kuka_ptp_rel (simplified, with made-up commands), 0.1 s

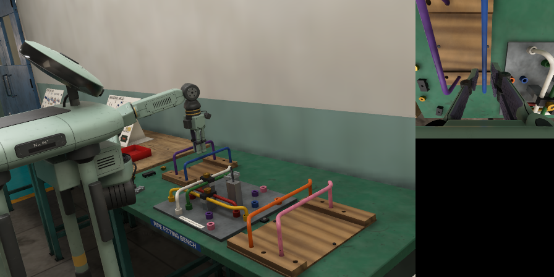R joints -70 113 81 88 67 99 -21, 711 195 134, 0 0 -100, -1 -100 0, 26. Torso joints 602. Base. Camera -290 -1213 652, 58 77 -27, 77 -62 -13

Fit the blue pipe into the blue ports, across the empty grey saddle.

PTP_REL {A1 0.04, A2 -0.13, A3 0.12, A4 0.05, A5 0.12, A6 -0.13, A7 -0.02}
